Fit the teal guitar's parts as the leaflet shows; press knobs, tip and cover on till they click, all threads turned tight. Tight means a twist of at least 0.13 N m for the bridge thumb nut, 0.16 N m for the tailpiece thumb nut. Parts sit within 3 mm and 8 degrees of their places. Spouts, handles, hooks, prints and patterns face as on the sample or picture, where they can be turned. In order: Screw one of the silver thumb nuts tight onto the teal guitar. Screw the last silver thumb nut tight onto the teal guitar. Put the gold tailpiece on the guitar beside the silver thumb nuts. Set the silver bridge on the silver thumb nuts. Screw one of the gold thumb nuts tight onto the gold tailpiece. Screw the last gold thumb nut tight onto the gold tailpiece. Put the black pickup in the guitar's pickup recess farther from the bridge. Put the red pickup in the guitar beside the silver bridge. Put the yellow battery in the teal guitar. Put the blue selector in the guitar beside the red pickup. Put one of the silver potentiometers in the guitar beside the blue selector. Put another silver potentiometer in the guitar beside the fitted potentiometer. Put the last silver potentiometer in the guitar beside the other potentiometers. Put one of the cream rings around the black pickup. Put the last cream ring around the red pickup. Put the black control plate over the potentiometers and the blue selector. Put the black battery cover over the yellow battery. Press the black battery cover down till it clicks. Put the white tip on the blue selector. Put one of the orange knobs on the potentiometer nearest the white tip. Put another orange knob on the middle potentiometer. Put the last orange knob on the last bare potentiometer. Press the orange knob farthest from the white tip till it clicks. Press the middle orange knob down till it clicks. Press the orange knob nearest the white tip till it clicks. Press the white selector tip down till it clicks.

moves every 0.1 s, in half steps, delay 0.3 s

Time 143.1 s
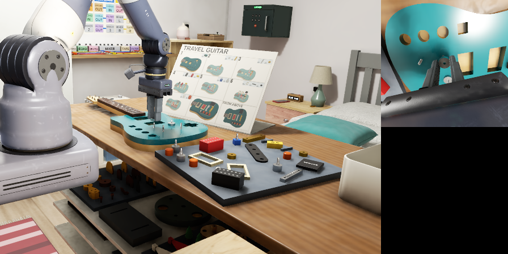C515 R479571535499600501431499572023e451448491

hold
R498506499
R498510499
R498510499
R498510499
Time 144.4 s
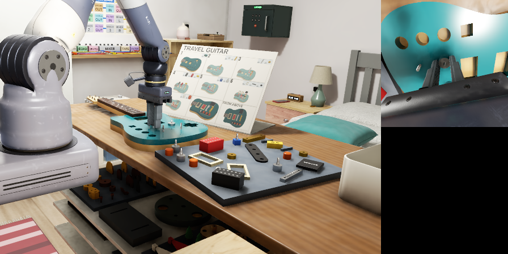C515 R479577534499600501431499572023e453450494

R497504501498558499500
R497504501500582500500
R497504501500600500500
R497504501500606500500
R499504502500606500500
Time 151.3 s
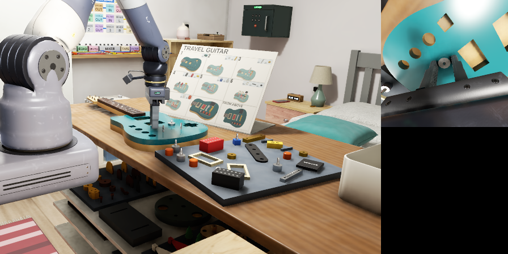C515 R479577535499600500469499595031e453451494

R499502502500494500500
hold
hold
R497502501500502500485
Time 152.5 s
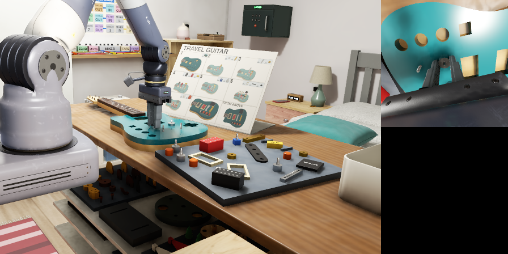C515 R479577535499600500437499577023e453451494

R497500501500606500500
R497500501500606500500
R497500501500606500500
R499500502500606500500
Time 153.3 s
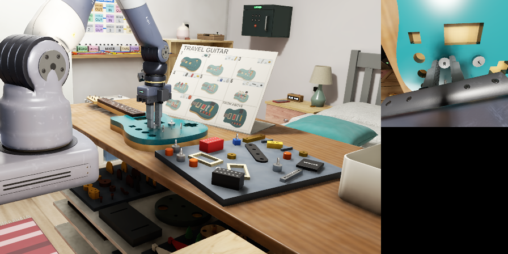C515 R479577534500600500569500573023e453451494

R499500502502606501500
R499500502502606501500
R499500502500606500500
R499500502500608500500
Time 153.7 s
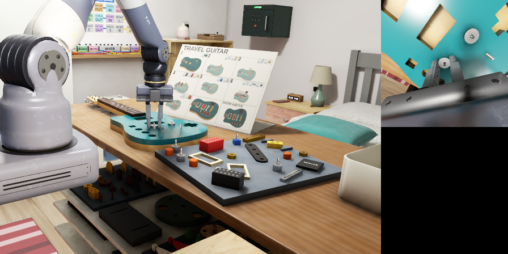C515 R479577534500600500600500500023e453451494

R499500502500606500500
R499500502500606500500
R499500502500608500500
R499500502500606500500
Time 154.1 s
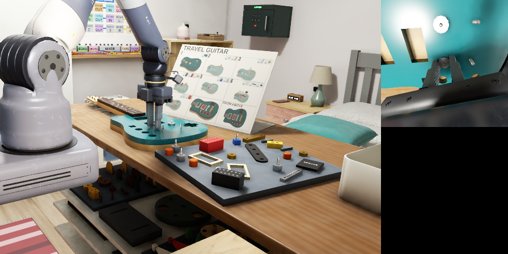C515 R479577534500600500569500428023e453451494

R499500502500606500500
R499500502500608500500
R499500502500608500500
R499500502500606500500
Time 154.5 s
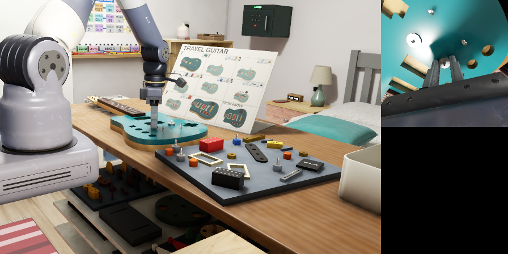C515 R479577535499600500496500400023e453451494

R499500502500606500500
R499500502500606500500
R499500502500606500500
R499500502500598500500
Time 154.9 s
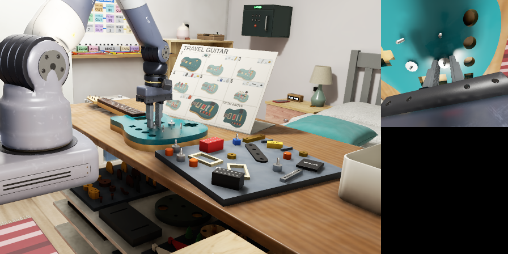C515 R479577535499600500424499435023e453451494

R499500502500580500500
R499500502500554500500
R499500502500524500500
hold
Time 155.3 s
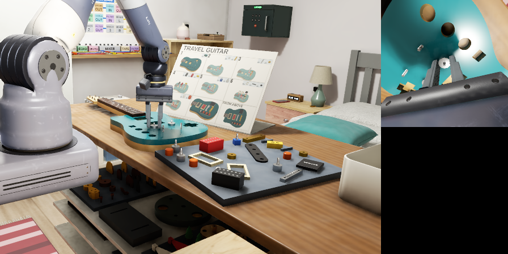C515 R479577535499600500400499507023e453451494

hold
R499500502500500500510
R499500502500500500508
hold
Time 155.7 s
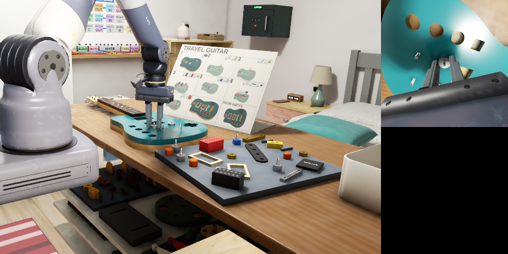C515 R479577535499600500405499531023e453451494

hold
R496502500500484500500
R496502500500460500500
R497502501501432498500
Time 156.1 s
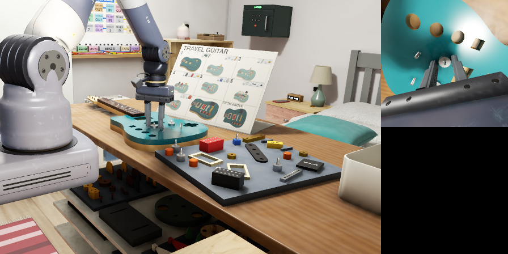C515 R479577535499600500405499531031e453451494

R499502502501408498500
R497502501498398499500
R497502501498394499500
R499502502500396500500
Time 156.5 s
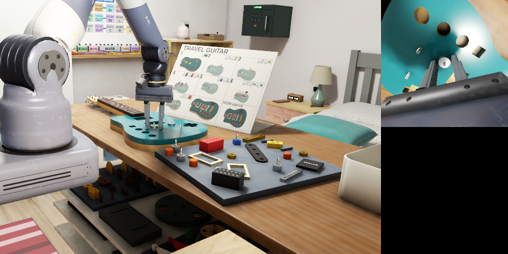C515 R479577535500600501400500502031e453450494

R500502500500392500500
R498502499500392500500
R497502501500392500500
R499502502500394500500
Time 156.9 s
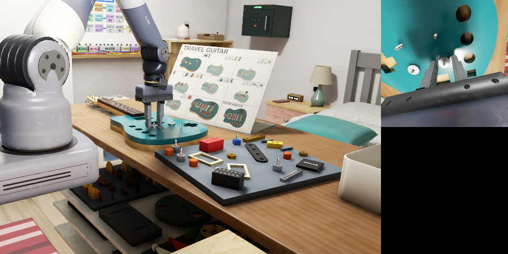C515 R479577535500600500428500431031e453450494

R499502502498392499500
R497502501498394499500
R497502501500396500500
R497502501500394500500
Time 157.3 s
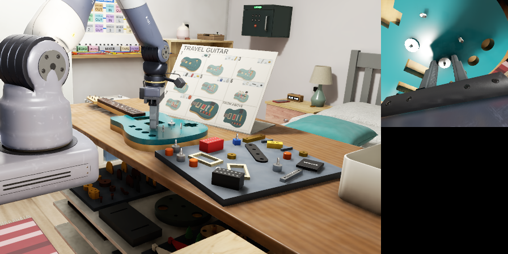C515 R479577535499600501502501400031e453451494

R497502501500392500500
R497502501500392500500
R499502502501394498500
R499502502501392498500
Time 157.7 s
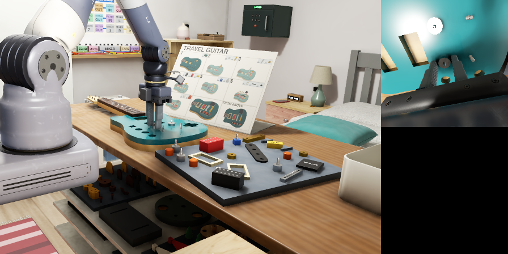C515 R479577535499600500573501432031e453451494

R497502501498392499500
R497502501498394499500
R497502501500394500500
R499502502500394500500
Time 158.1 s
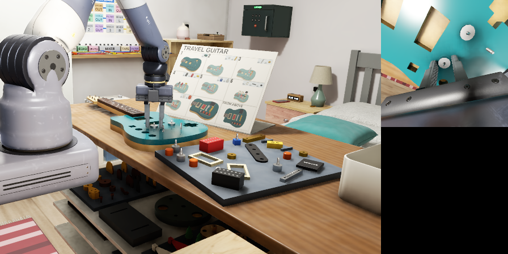C515 R479577535500600501600500507031e453450494

R499502502501396498500
R497502501501394498500
R497500501498394499500
R499502502498394499500
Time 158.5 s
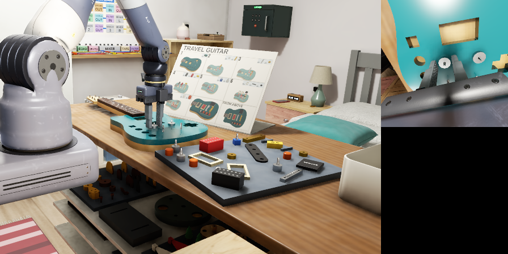C515 R479577535499600500564500577031e453451494

R499502502500394500500
R498502499500404500500
R498502499500420500500
R497502501500446500500
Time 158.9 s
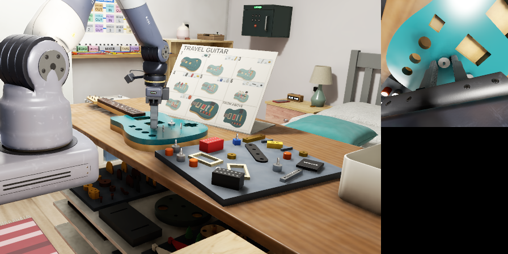C515 R479577535500600500488500599031e453451494

R497502501500476500500
hold
hold
R499502502501500498485
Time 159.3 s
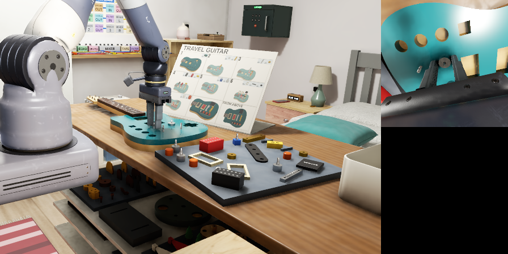C515 R479577534499600500434499575031e453451494

hold
hold
hold
R497502501500506500500
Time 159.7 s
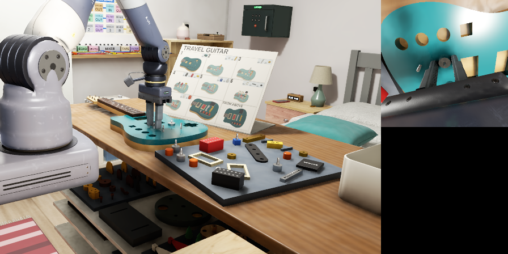C515 R479577534500600500433499574028e453450494

R499502502500528500492
R499500502500554500500
R499500502500580500500
R499500502500596500500
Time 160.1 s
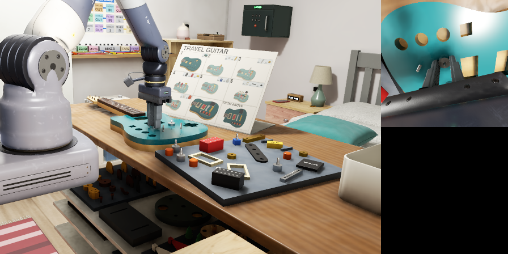C515 R479577535500600501434499575023e453450494

R499500502500606500500
R499500502500606500500
R499500502502606501500
R499500502502606501500
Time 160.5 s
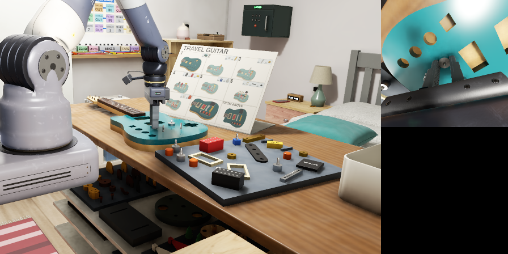C515 R479577535500600500484500599023e453451494

R499500502500608500500
R499502502500608500500
R499500502500606500500
R499500502500606500500
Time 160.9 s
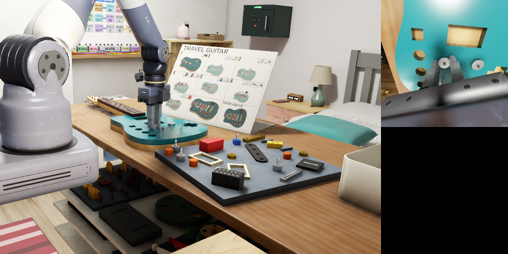C515 R479577534500600500560500580023e453451494

R499500502500606500500
R499500502500606500500
R499500502502608501500
R499500502503608499500
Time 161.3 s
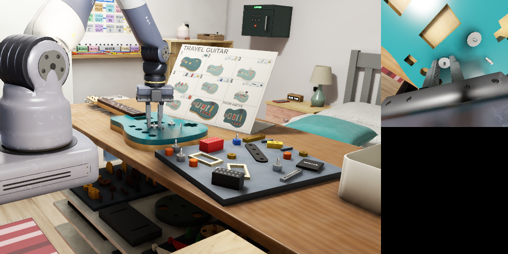C515 R479577534500600500599500511023e453451494

R499500502500606500500
R499500502500608500500
R499500502500606500500
R499500502500606500500
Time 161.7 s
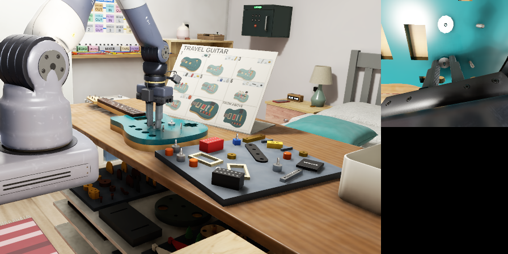C515 R479577534500600500576500435023e453451494

R499500502501606498500
R499500502501606498500
R499500502502608501500
R499500502502608501500
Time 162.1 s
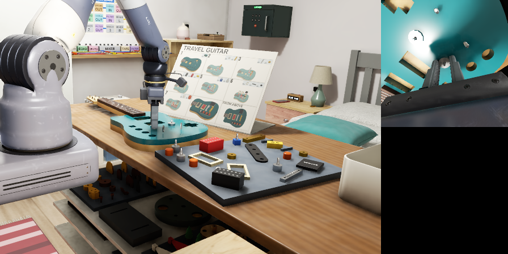C515 R479577535499600500505500400023e453451494

R499500502501608498500
R499500502501606498500
R499500502500608500500
R499500502500604500500
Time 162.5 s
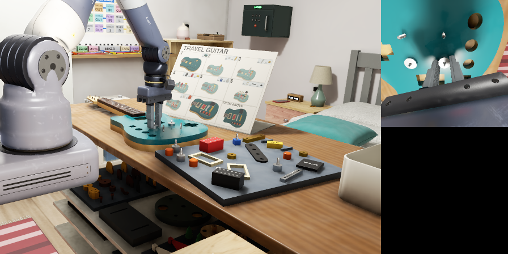C515 R479577535499600500431500427023e453451494

R499500502501590498500
R499500502500568500500
R497500501500538500500
hold
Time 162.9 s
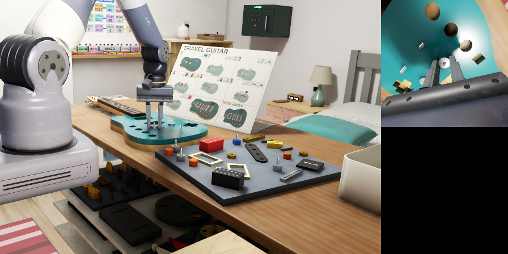C515 R479577535499600500400499499023e453451494

R497500501500502500500
hold
R497500501500500500510
R497500501500500500508
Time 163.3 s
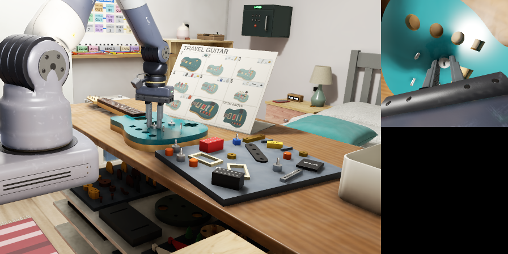C515 R479577535500600500405499530023e453451494

hold
hold
R499504502500496500500
R499504502501474498500
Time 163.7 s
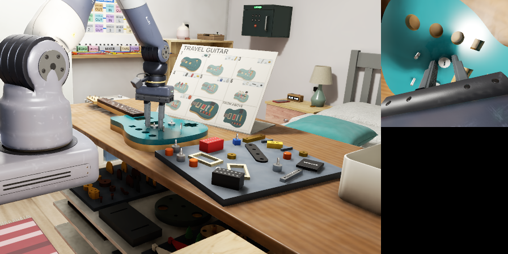C515 R479577535499600500405499531031e453451494

R499502502501446498500
R497500501498422499500
R497502501498406499500
R497502501500396500500
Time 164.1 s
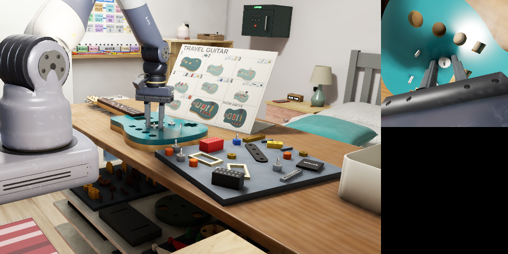C515 R479577535500600501401500517031e453451494

R499502502500396500500
R499502502500396500500
R497502501498394499500
R498502499498396499500
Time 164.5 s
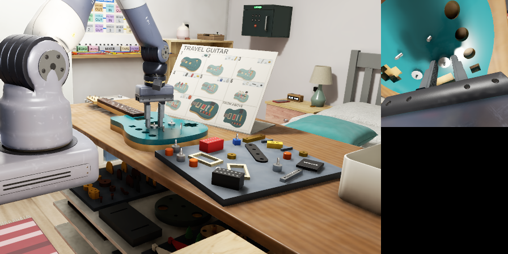C515 R479577535500600500415500448031e453451494

R497502501500394500500
R499502502500398500500
R499502502500396500500
R497502501500394500500
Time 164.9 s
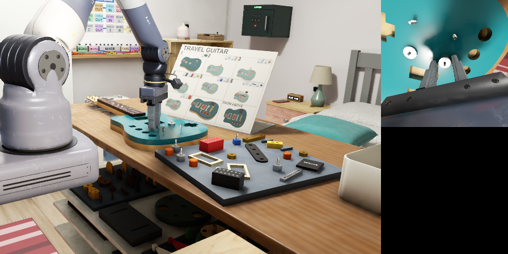C515 R479577535500600500478500402031e453451494

R497502501498396499500
R497502501499396497500
R497502501500394500500
R500502500500394500500
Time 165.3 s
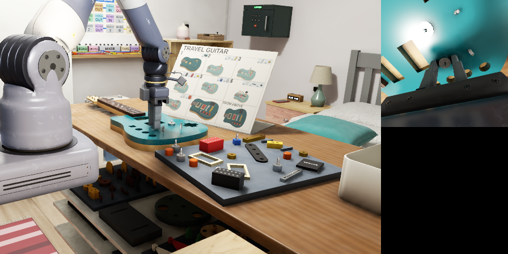C515 R479577535499600500554501416031e453451494

R499502502500400500500
R497502501498414499500
R497502501498432499500
R497502501500462500500
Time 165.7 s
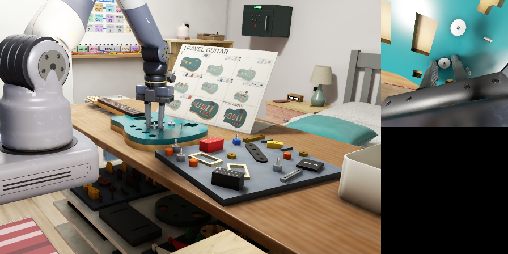C515 R479577535500600501598501480031e453451494

hold
hold
R499502502501500498485
hold
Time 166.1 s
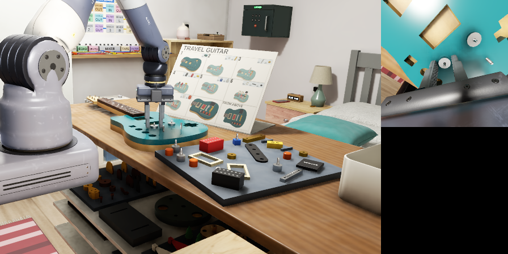C515 R479577535499600500598501521031e453451494

hold
hold
R499500502500504500500
R497500501500524500500
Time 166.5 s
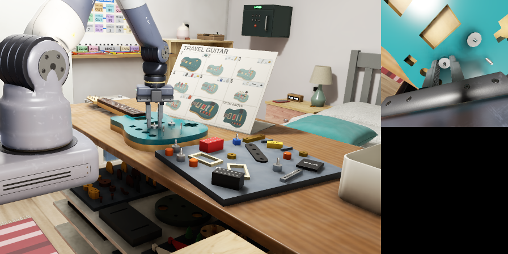C515 R479577535500600501598500521023e453451494

R498500499500546500500
R498500499500568500500
R498500499500584500500
R497500501500590500500
R497500501500592500500
